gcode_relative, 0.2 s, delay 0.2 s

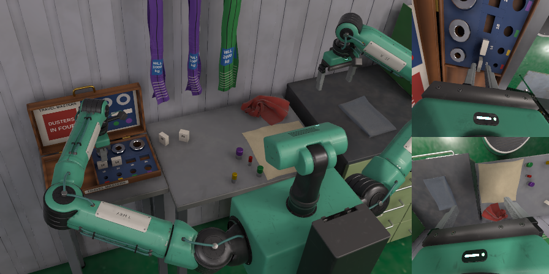R 441 -363 320, 0 0 -100, -1 100 0, 110. L 626 408 83, 0 -1 -100, -100 1 0, 21. Base. Camera -528 555 1282, 65 -30 -70, -40 -92 3

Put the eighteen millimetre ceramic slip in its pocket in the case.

T2 G91 G1 X-0.3 Y-14.9 Z2.3 A-0.7 B-0.2 C6.9 S24.6
